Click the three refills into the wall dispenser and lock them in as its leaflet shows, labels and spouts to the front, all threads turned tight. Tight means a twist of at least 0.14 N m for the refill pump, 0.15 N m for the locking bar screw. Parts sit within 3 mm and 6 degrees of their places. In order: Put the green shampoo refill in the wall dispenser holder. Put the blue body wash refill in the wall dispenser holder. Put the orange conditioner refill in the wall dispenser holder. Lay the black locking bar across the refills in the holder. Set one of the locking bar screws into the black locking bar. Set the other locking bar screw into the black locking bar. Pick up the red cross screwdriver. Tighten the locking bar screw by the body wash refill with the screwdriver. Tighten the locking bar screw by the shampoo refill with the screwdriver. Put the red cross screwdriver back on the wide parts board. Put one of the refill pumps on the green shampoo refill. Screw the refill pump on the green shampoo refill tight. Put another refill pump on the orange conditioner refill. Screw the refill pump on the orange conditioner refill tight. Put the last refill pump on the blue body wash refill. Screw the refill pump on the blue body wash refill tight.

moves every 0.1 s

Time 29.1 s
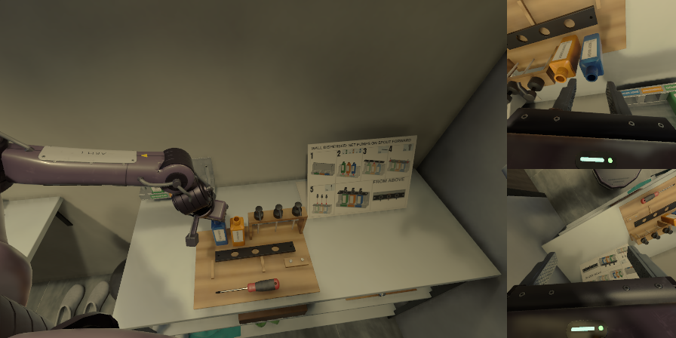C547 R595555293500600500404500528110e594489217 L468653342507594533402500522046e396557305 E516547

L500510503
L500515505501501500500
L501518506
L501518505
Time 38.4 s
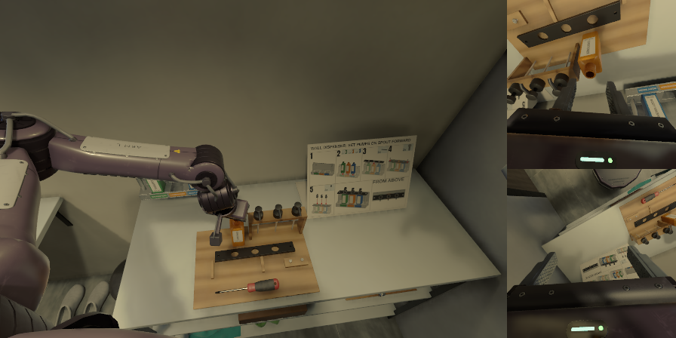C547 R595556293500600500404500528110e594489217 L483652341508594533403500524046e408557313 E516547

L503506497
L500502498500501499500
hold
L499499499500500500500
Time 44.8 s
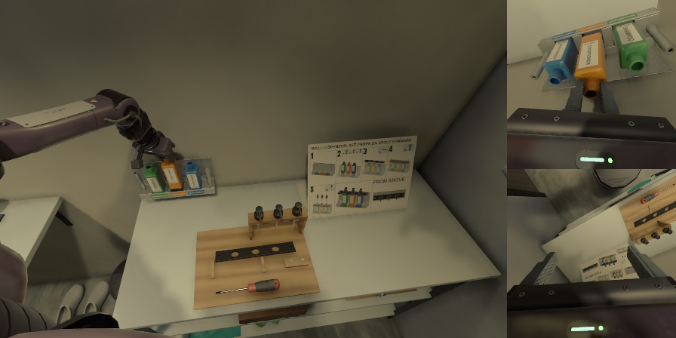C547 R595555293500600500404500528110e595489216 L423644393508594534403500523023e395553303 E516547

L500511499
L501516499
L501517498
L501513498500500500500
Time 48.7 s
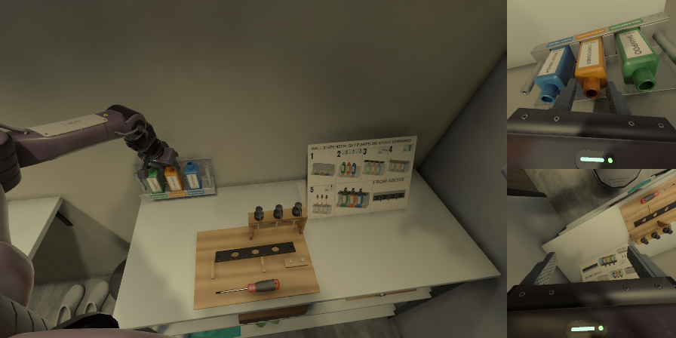C547 R595556293500600500404500528110e595489216 L423655394508594533403500522046e397557305 E516547

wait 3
L500499498
hold
L500499498
L500499498
hold
hold
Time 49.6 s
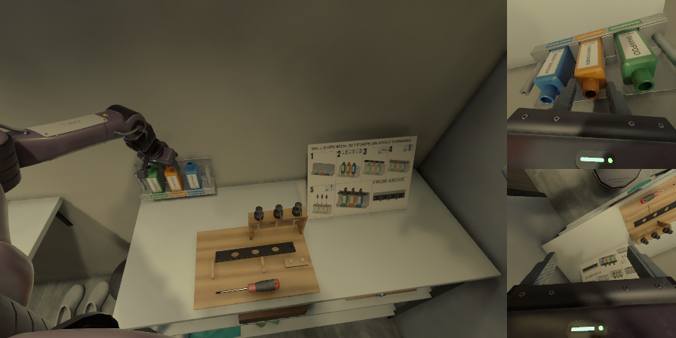C547 R595556293500600500404500528110e595489216 L423655394508594533403500522046e397557305 E516547

L500488494
L500478489500500500512
L506478480500501501500
L515486471499504502500
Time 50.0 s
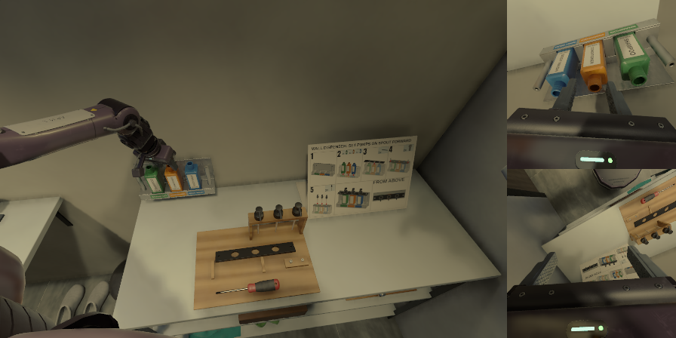C548 R595556293500600500404500528110e595489216 L424647387507594533403499524046e393555301 E516547

L526500462498510504500e494496495
L536514455496518506500e500499500
L540523453494525509500e506501507
L540526453493530510500e514503514
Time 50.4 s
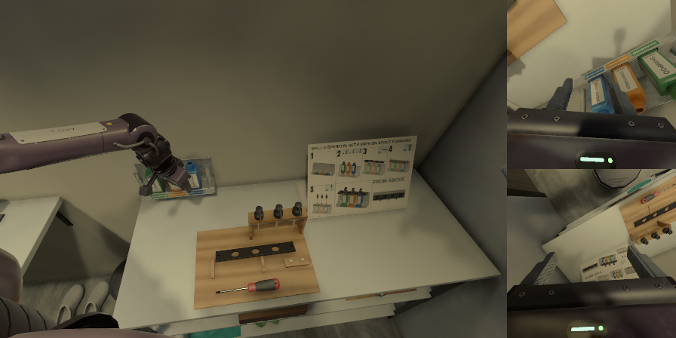C547 R595555293500600500404500528110e595489217 L440654369506597524415492553058e391553300 E516547

L539527454493532509500e517505516
L538528454492532508500e522508519
L538529454492532507500e526508521
L537530455492532506500e531510522
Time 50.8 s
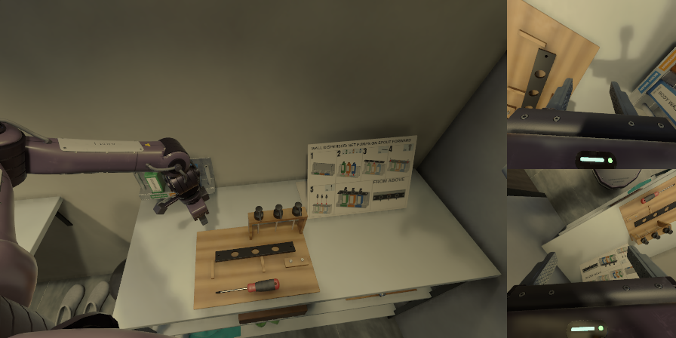C547 R595556293500600500404500528110e595489216 L457667348502599511453492588058e400556307 E516547

L536531457493530504500e534512521
L534531460493526503500e534515518
L529528467495518502500
L522524475497510501500
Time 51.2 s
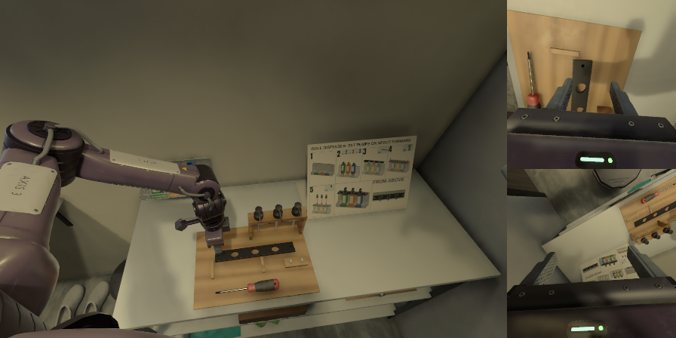C547 R595556293500600500404500528110e594489216 L470681333500600501485499599058e413563315 E516547

L513519484499504500500
L506513491
L502507496
hold
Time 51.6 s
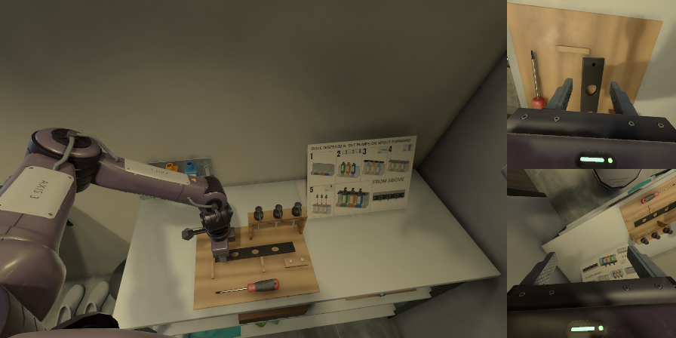C547 R595556293500600500404500528110e595489216 L473686329500600501487499599058e418567316 E516547

hold
hold
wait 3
L499499500
hold
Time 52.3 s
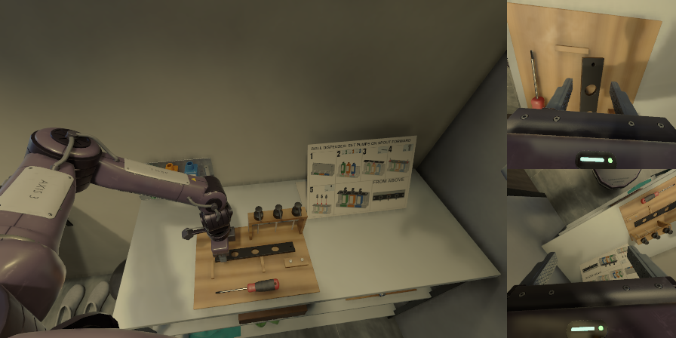C547 R595556293500600500404500528110e595489216 L473686330500600501487499599058e418567316 E516547

hold
hold
L500507499500501500500
L499514499
L499519499
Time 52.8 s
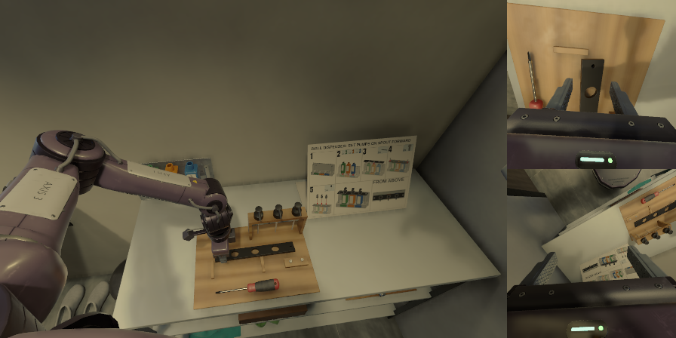C547 R595556293500600500404500528110e595489216 L473689330500600501488499599058e419569316 E516547

L499522500
L500520500
L500515499500500500460
L500510499500500500460
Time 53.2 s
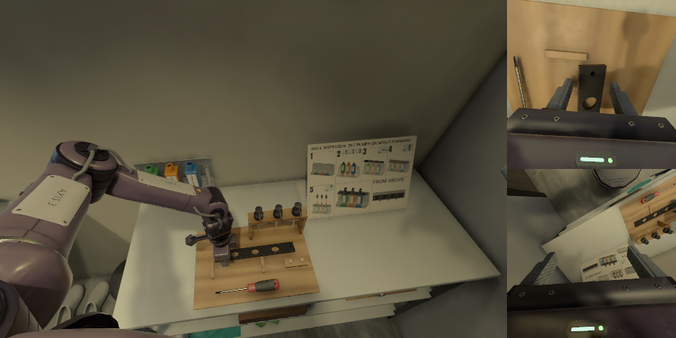C547 R595556293500600500404500528110e595489216 L473698330500600500488500599058e422575315 E516547

L500506499500500500460
L499503499500500500460e504500501
L499501499501500500460e502499501
L499501499500500500490e502500501
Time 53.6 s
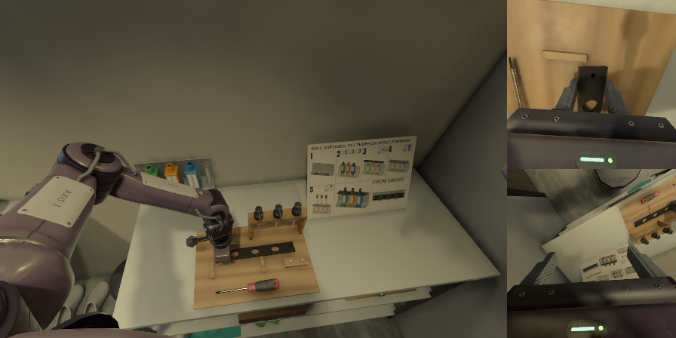C547 R595556293500600500404500528110e594489217 L473699330500600501488499599041e423575316 E516547

L499501499500500500490
L499501499500500500490
hold
hold
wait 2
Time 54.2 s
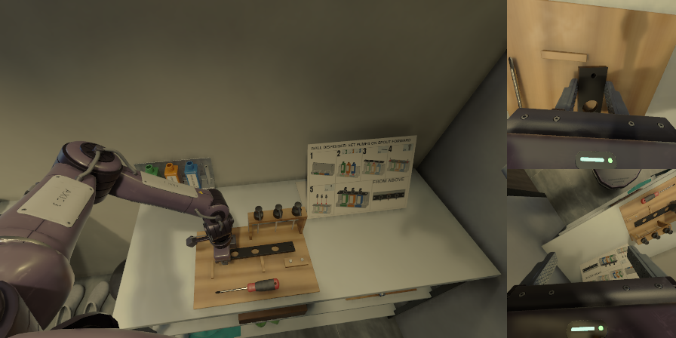C547 R595556293500600500404500528110e594489217 L473699330500600501488499599041e424575316 E516547

L499489498
L496477496
L488468486
L477466473501500499500
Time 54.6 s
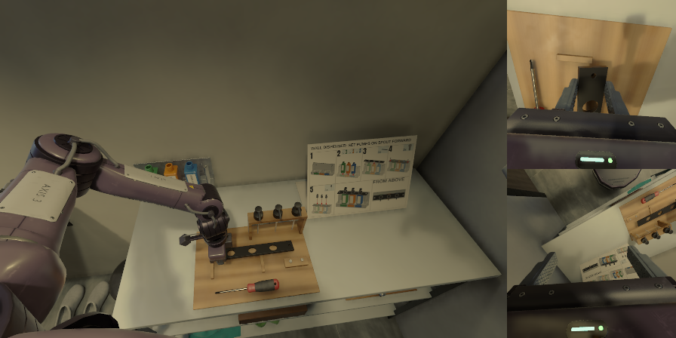C548 R595556293500600500404500528110e594489216 L469689325499600501488499599041e417570315 E516547

L468464468502500500500e456475484
L461463469503500500500e451480473
L456463481504500500500e445482462
L452464495505500501500
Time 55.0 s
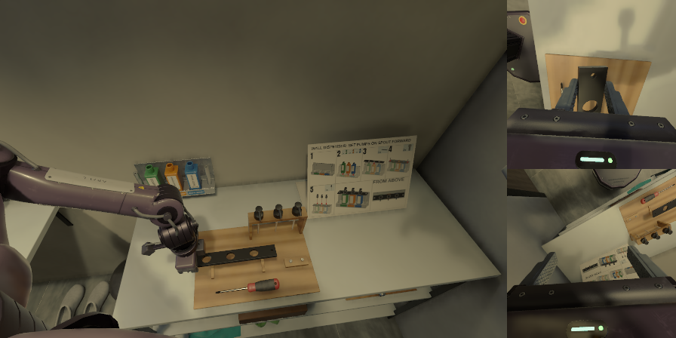C547 R595556293500600500404500528110e595489217 L451673316499600507488493599041e395560303 E516547

L451466512505500501500
L453470525505500501500
L456473535506500501500
L459476542506500501500
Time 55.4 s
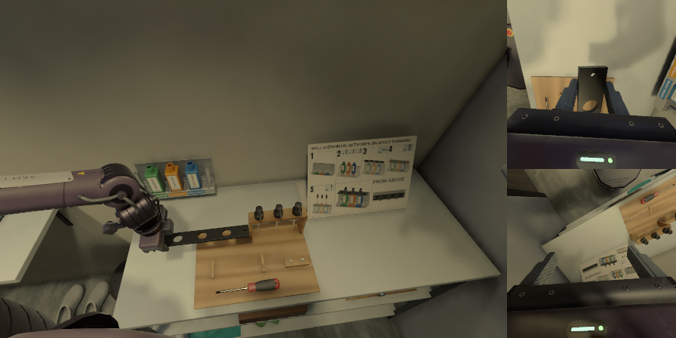C547 R595556293500600500404500528110e595489217 L431660329498599515489485598041e379554284 E516547

L462479547506500501500
L465481550506500501500
L467484551506500501500
L469485553506500500500
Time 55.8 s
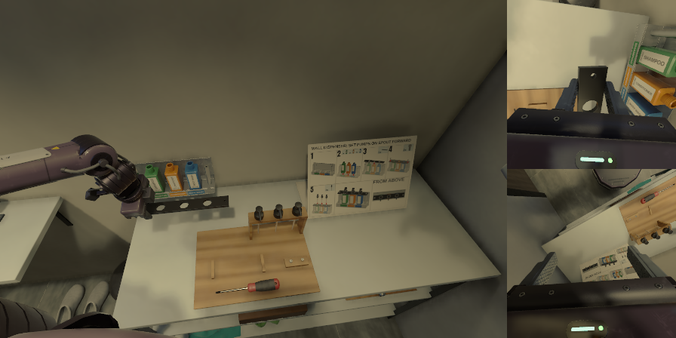C547 R595556293500600500404500528110e595489217 L415652351497597523489477597041e377553280 E516547

L471485554506500500500
L472486554506500501500e511496522
L473489552505500501500e514495526
L475490550504499500500e518496528
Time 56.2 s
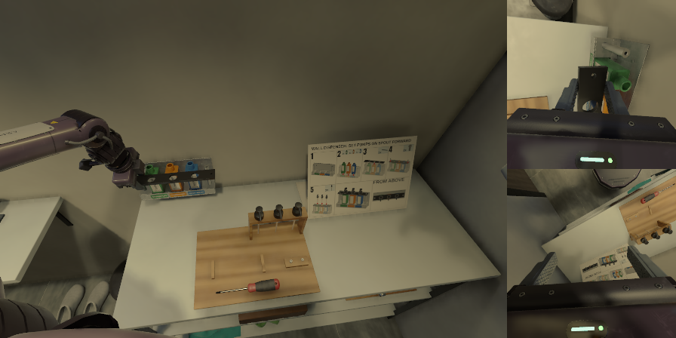C547 R595556293500600500404500528110e595489217 L403648375497595530489470595041e382552288 E516547

L479493542503500500500
L484495534
L489499522
L494501513
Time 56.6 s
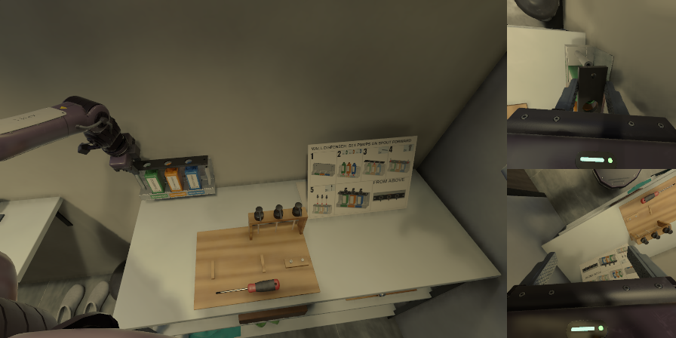C548 R595556293500600500404500528110e595489216 L396647389497595532490468594041e389552297 E516547

L497501505
hold
hold
hold
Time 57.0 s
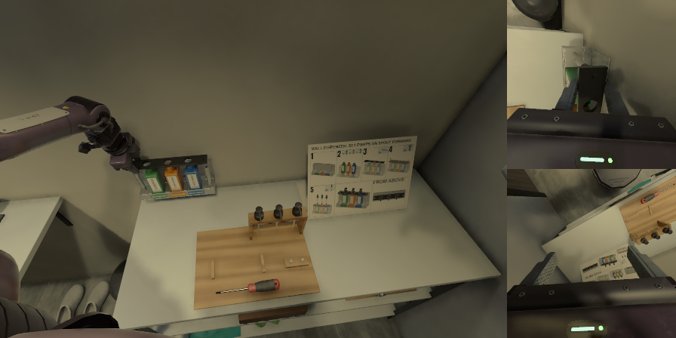C547 R595556293500600500404500528110e595489216 L395648390496595532490468594041e390552299 E516547

hold
hold
L502498498
L503498498
L502498498
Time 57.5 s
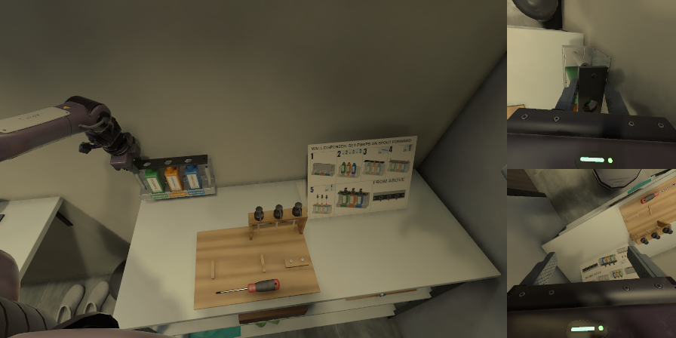C547 R595556293500600500404500528110e595489216 L396648390496595532490468594041e390552299 E516547

hold
hold
L501499498502499500500
L501500498504499500500
L502502498504500500500
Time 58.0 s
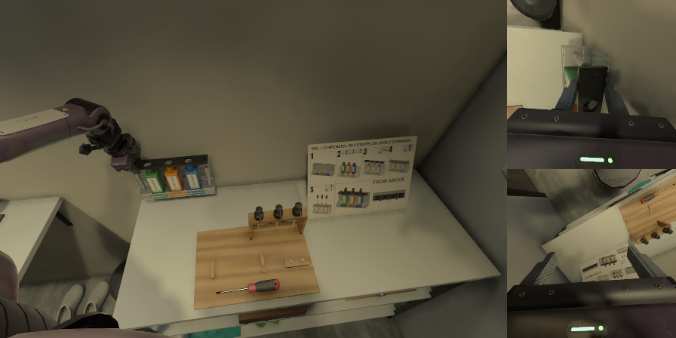C548 R595556293500600500404500528110e595489216 L396648390496594534489465593041e389553297 E516547

L501503498502500500500
L501503498
L501504499
L501504499
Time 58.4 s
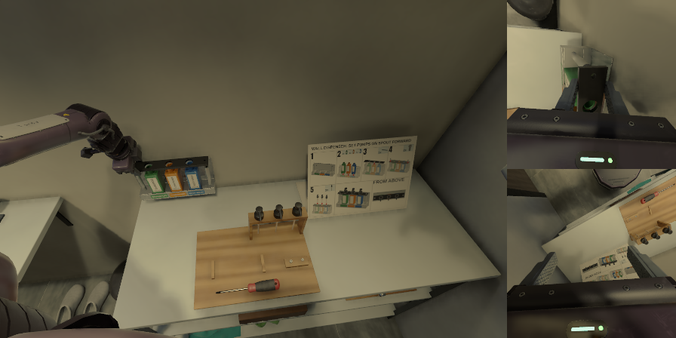C547 R595556293500600500404500528110e595489216 L396650390496593536489464593041e389554297 E516547

L501504498
L501504498
L501503498
L501503498
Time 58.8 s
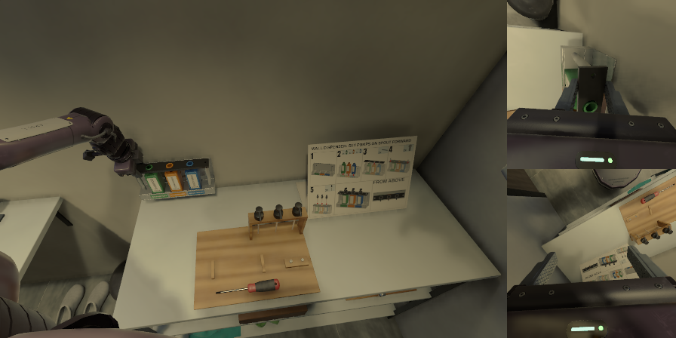C547 R595556293500600500404500528110e595489216 L396653390496593536489464593041e390554298 E516547

L501504498
L501504499
L501504499
L501504498
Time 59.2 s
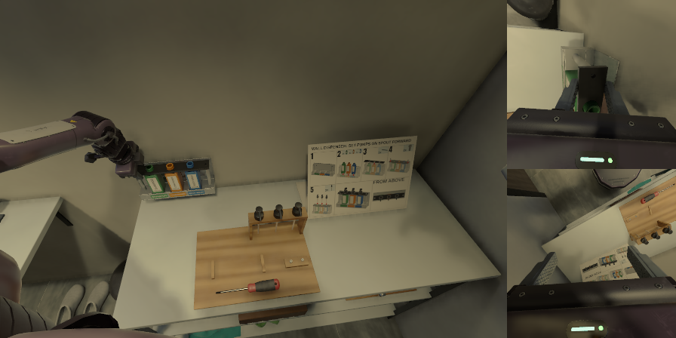C547 R595556293500600500404500528110e595489216 L396655390496593536489464593041e390555299 E516547

L501502498
hold
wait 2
L500500498500500500511
hold
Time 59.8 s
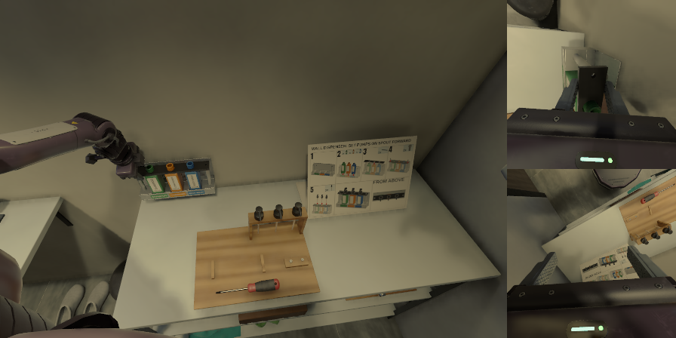C547 R595556293500600500404500528110e595489216 L396656390496593536489464593041e390556299 E516547

hold
hold
hold
L501498499
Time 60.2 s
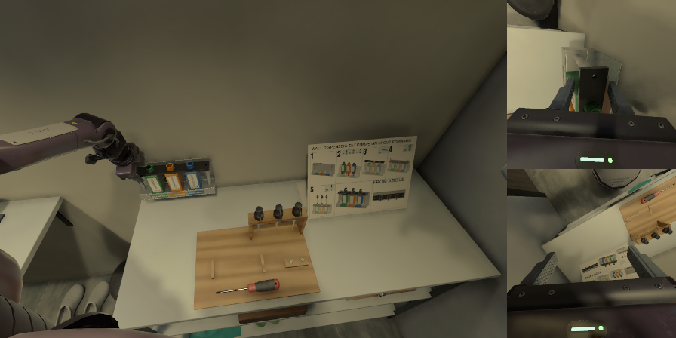C547 R595556293500600500404500528110e595489216 L396656390496593536489464593052e391556299 E516547

hold
hold
hold
L501489495
L502479491
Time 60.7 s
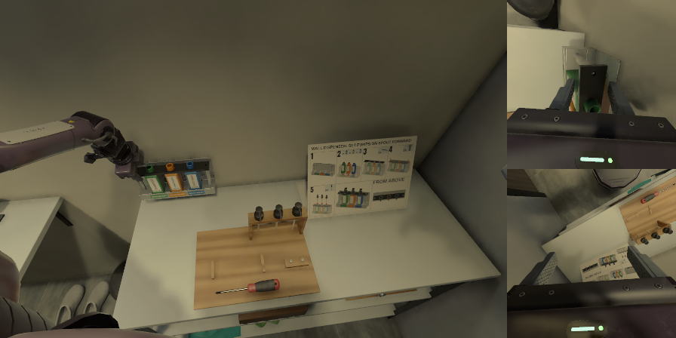C548 R595556293500600500404500528110e595489216 L396653389496593536489464593052e389555298 E516547

L504471486
L510468482500500500476
L525474477500499500500
Re499500504 L540484471499498499500e494494491
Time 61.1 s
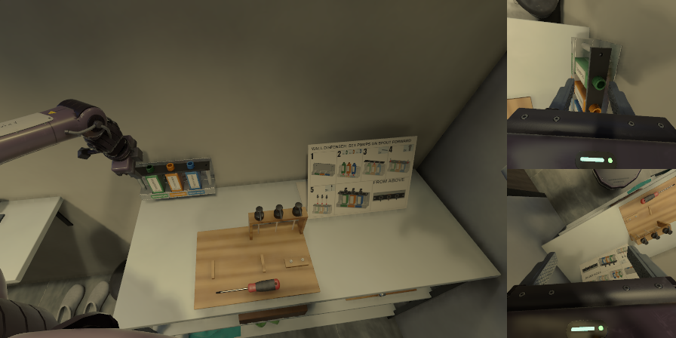C547 R595556293500600500404500528110e595489217 L404642381495593536488464592052e384552290 E516547

L549493470499496498500e499495499
L553499470498495497500
L554505470497494495500
L554507471497492494500
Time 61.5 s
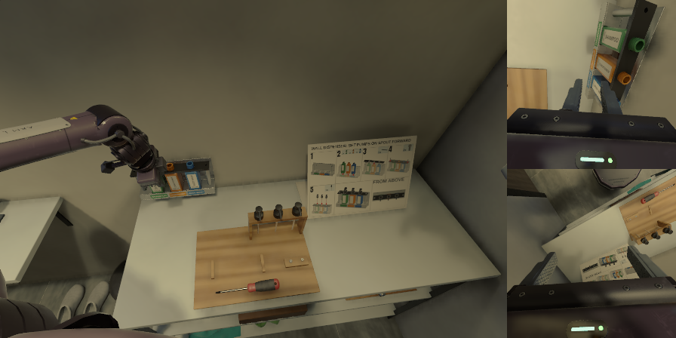C547 R595556293500600500404500528110e595489217 L427642368498594533478467592028e383551290 E516547

L554509471497491494500
L554510472497491494500
L554512472497491494500e520501525
L553513473497491494500
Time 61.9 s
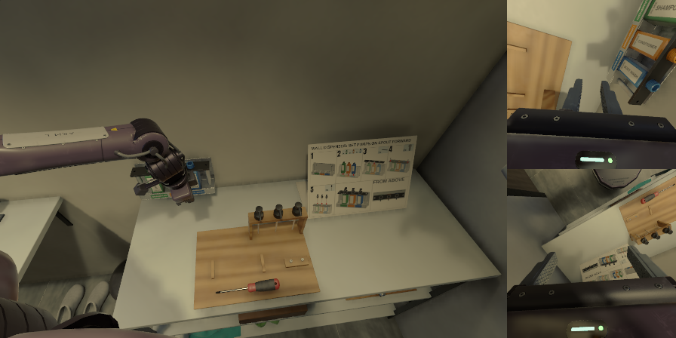C547 R595556293500600500404500528110e595489217 L451647356502596529463474589028e390552299 E516547

L553514474497491494500
L553515474496491495500
L553516474496490495500e535511527
L552517475496490494500e538511524
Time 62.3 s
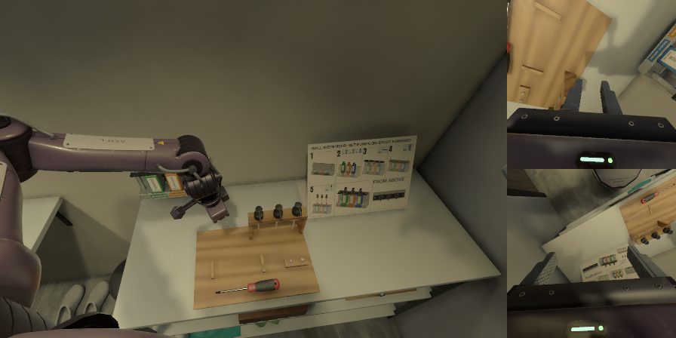C547 R595556293500600500404500528110e594489216 L474655344506597524448483584028e403556310 E516547

L552517475496491494500
L552518475496491495500
L552520476497491495500
L551522477497491495500e544521511
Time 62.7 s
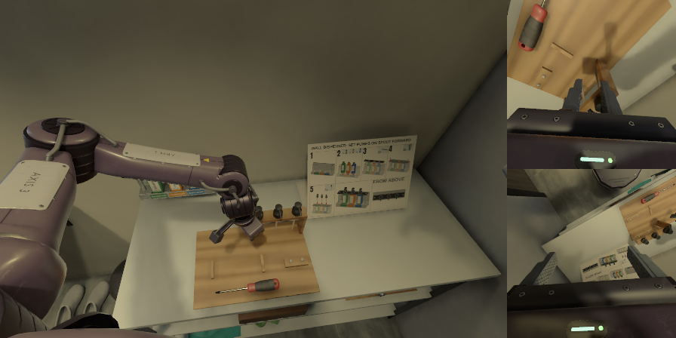C547 R595555293500600500404500528110e594489216 L497664334510598519436492576028e420563318 E516547

L550523477496492496500e546521508
L549525478497493497500e546525503
L546527480498494497500e544524499
L542527483498496497500
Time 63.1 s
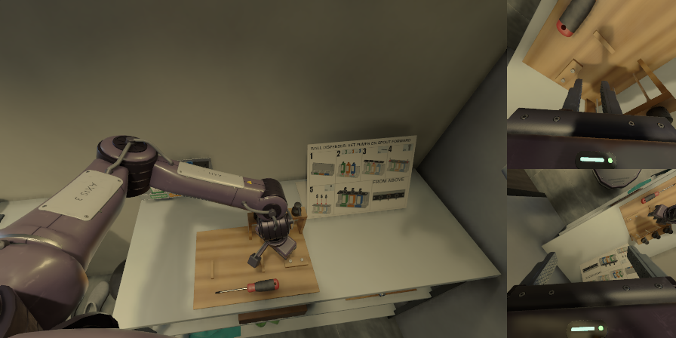C547 R595556293500600500404500528110e594489216 L519676325512598516428498569028e440574319 E516547

L532526488499498498500
L523523492500499499500
L513518496
L506513499
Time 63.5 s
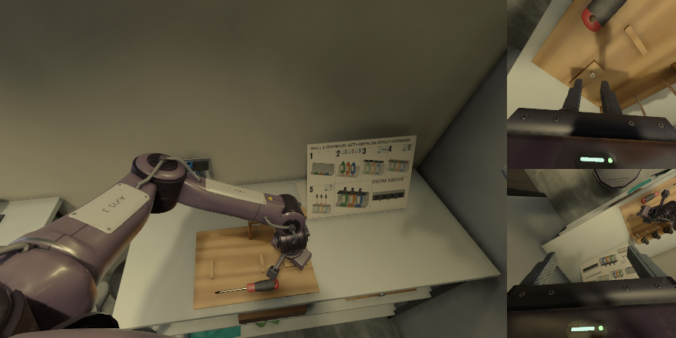C547 R595556293500600500404500528110e594489216 L528686322513598515427499568028e452582316 E516547

L501507500
hold
L498499500
hold
hold
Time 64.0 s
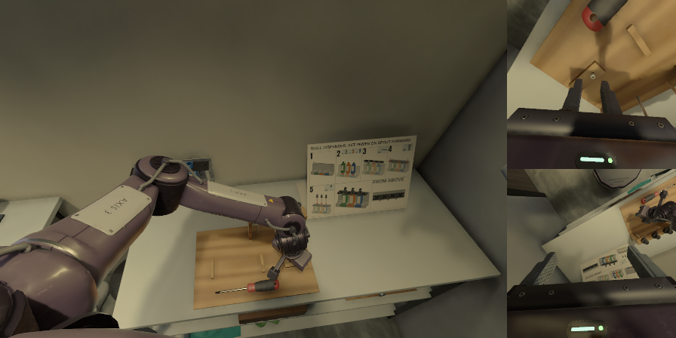C547 R595556293500600500404500528110e594489216 L529687322513598515427499568028e453583315 E516547

hold
L498499500
L496499500
hold
hold
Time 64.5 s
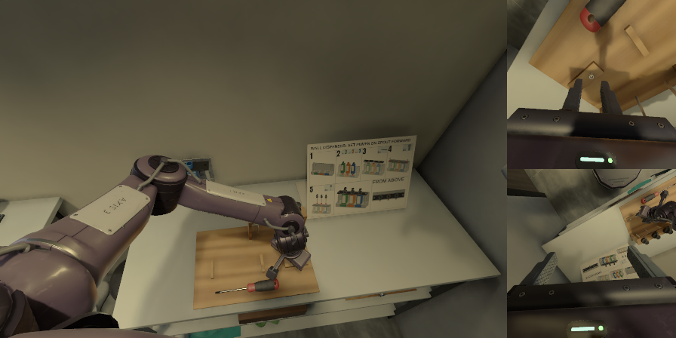C547 R595556293500600500404500528110e594489216 L528687322513598516427499568028e452583316 E516547

hold
L499500500
L500505501
L501510501499500499500
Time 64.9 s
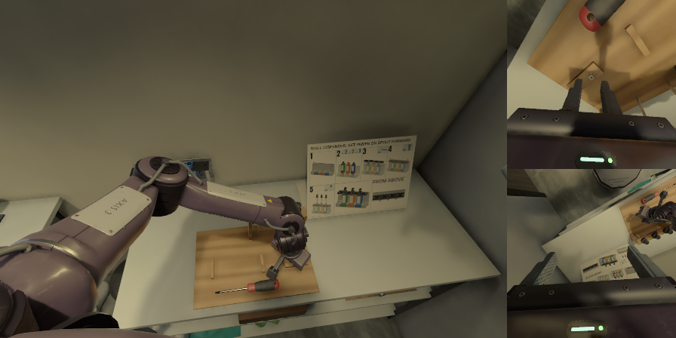C547 R595556293500600500404500528110e594489216 L528688323513598515427499568028e453583315 E516547

L501513502
L501515502
L501514501
L501510501501500499472e508503497
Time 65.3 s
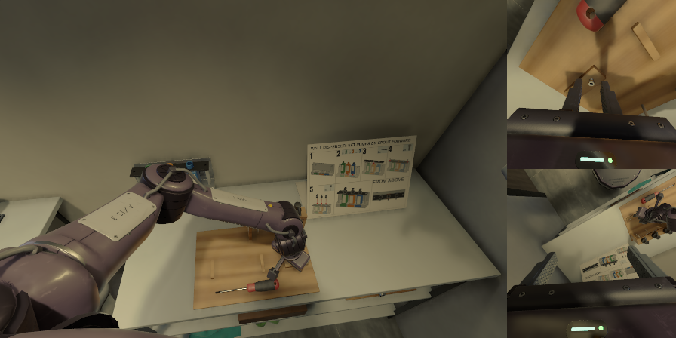C547 R595556293500600500404500528110e594489216 L529695324514598515427500568028e455586313 E516547

L500507501
L500505500500500500500
hold
hold
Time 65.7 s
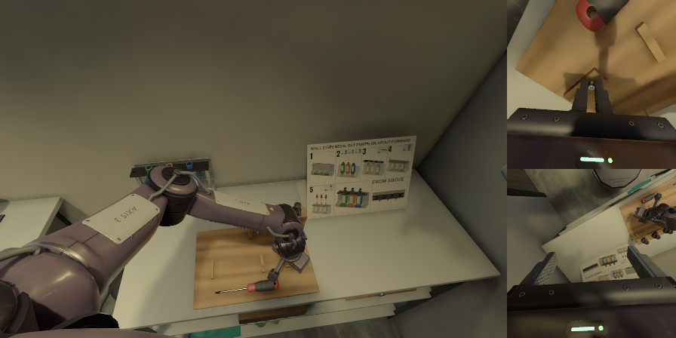C547 R595556293500600500404500528110e594489216 L530697324514598515427500568010e457587313 E516547

hold
hold
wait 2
L498488500
L495476501
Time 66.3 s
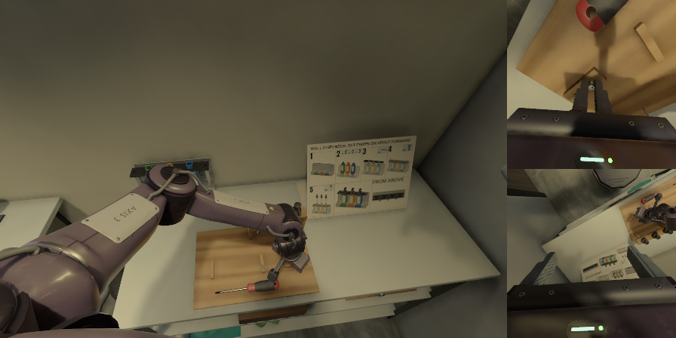C547 R595556293500600500404500528110e594489216 L529695324514598515427500568009e456586313 E516547

L480469504500499500500
L464467507500497500500e463480512
L453467510500495500500e454477510
L447469512500493500500e451477505
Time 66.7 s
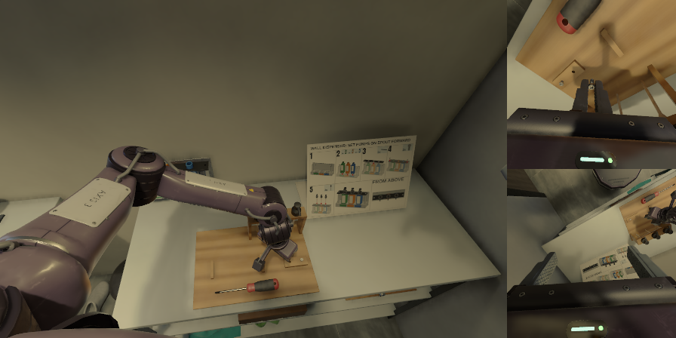C547 R595556293500600500404500528110e594489216 L516681328514598516424500565009e439577318 E516547

L445470514499491500500e450478499
L445471515499489500500e452479494
L445473516500486500500
L445475518500485500500
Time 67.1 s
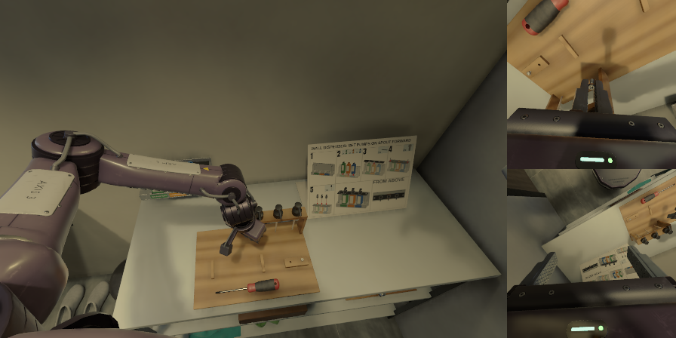C547 R595556293500600500404500528110e595489216 L492668335511598518414501551009e417568315 E516547

L444477519500485501500
L444478520500485501500e463484481
L444480522500485500500e468484480
L444481524500485500500e471486479
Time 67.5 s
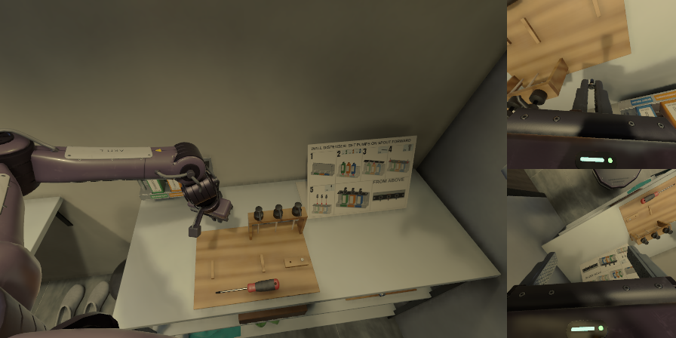C547 R595556293500600500404500528110e595489216 L467658344507598520404501529009e399561306 E516547

L444483525500484500500e476489480
L445484526500484500500
L445486527500485501500
L446487529500485501500
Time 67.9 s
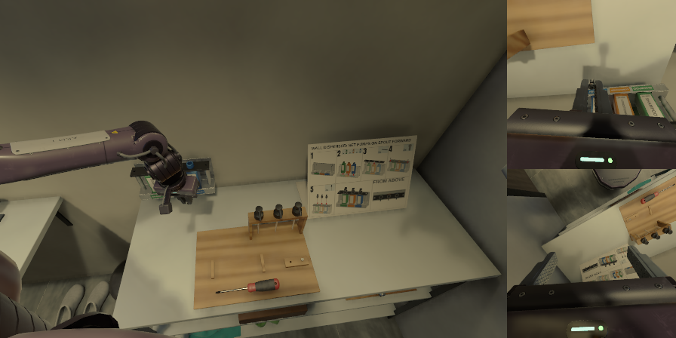C547 R595555293500600500404500528110e595489217 L443651357502598520400501506009e389556297 E516547

L445490529500485500500
L446491530501485500500
L447492531501486501500e502495503
L447493532500488501500
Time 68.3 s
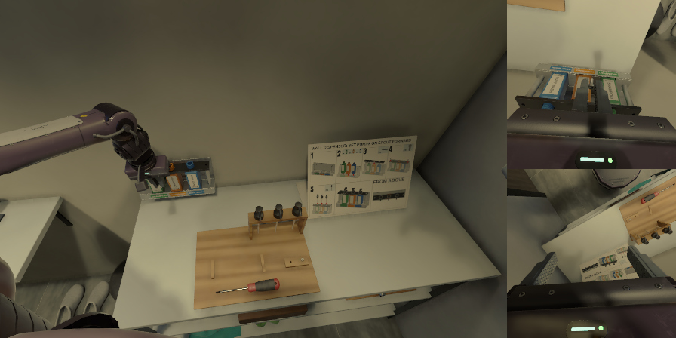C547 R595556293500600500404500528110e595489216 L418648371497598520401501483009e387555295 E516547

L450495532500491500500
L453498530501493500500
L460500527501495501500
L467501521
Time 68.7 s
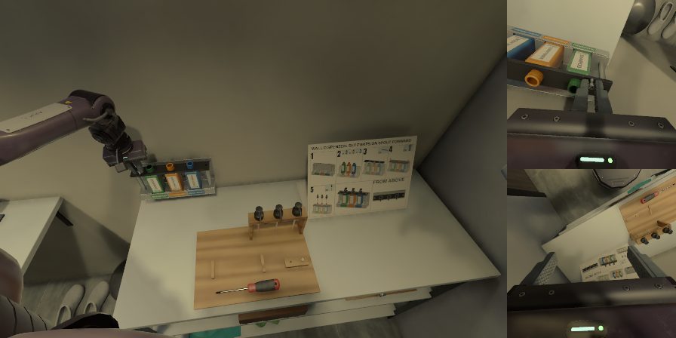C547 R595556293500600500404500528110e595489216 L398647385495598520404501472009e392556300 E516547

L478503513
L488504507
L495502502
hold
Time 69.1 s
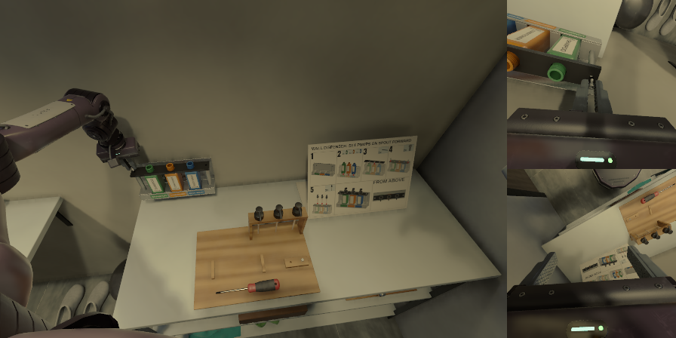C548 R595556293500600500404500528110e595489216 L391649389495598520404500472009e396558304 E516547

L501499498500499500500
hold
hold
hold
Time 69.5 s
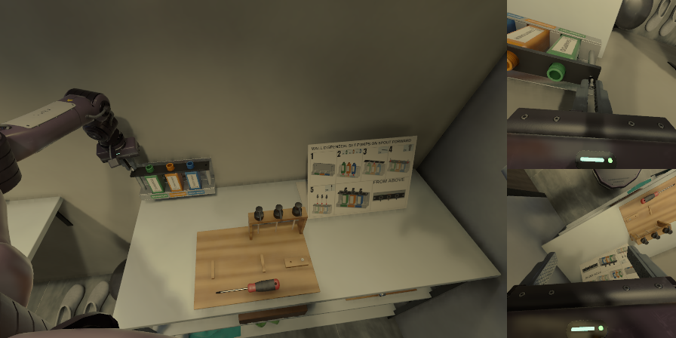C547 R595556293500600500404500528110e595489216 L391649389494598520404500471009e397558305 E516547

hold
L502498498
L503498497
hold
